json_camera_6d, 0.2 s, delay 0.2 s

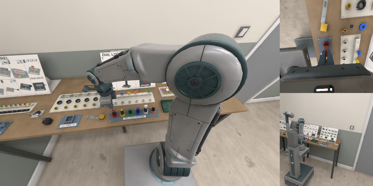R -167 76 545, 0 67 74, -12 -73 67, 4. Base. Head -7 46. Camera 562, 0 -69 -72
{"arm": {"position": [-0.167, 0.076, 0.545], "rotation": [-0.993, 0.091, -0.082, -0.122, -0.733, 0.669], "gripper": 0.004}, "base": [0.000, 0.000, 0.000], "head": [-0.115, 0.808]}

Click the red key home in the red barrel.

{"arm": {"position": [-0.166, 0.085, 0.555], "rotation": [-0.992, 0.091, -0.081, -0.122, -0.738, 0.664], "gripper": 0.000}, "base": [0.000, 0.000, 0.000], "head": [-0.114, 0.808]}
